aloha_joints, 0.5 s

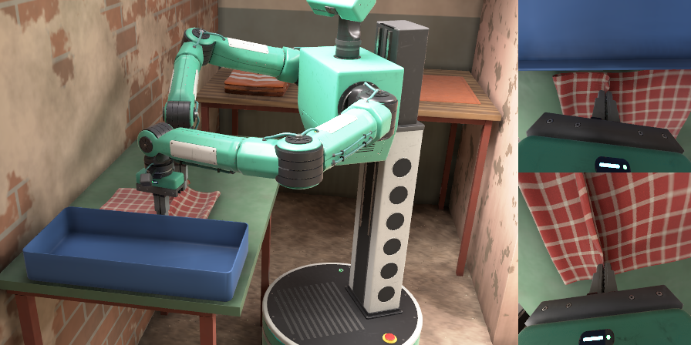R joints 105 2 -111 83 -73 72 11, 573 93 41, 1 0 -100, 91 -42 1, 2. L joints 91 44 -94 90 -89 87 101, 646 262 37, -1 0 -100, 82 -58 -1, 2. Torso joints 523. Base. Camera 756 1556 731, -25 -88 -41, -96 26 2
[1.592, 0.765, -1.638, 1.570, -1.553, 1.526, 1.761, 0.02, 1.832, 0.038, -1.938, 1.453, -1.266, 1.257, 0.185, 0.02, 0.523, 0.000, 0.000, 0.000]

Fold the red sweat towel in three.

[1.579, 0.747, -1.642, 1.544, -1.567, 1.508, 1.753, 0.00, 1.815, 0.040, -1.948, 1.433, -1.278, 1.249, 0.167, 0.00, 0.523, 0.000, 0.000, 0.000]
